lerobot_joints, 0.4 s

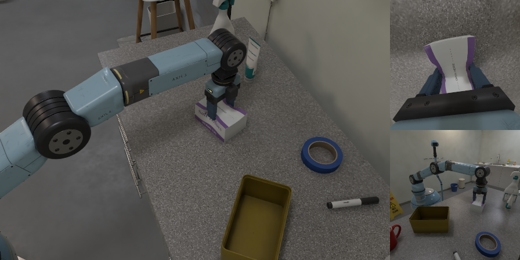R joints -55 63 2 31 -2 86 82, 677 746 61, 0 0 -100, 44 90 0, 64. Camera 897 36 868, -25 58 -77, 92 39 -1
{"j1.pos": -54.8, "j2.pos": 63.1, "j3.pos": 2.0, "j4.pos": 31.2, "j5.pos": -1.7, "j6.pos": 85.8, "j7.pos": 81.6, "grip.pos": 68}

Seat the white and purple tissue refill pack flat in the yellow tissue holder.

{"j1.pos": -54.3, "j2.pos": 62.4, "j3.pos": 1.9, "j4.pos": 28.1, "j5.pos": -1.6, "j6.pos": 89.6, "j7.pos": 81.0, "grip.pos": 66}
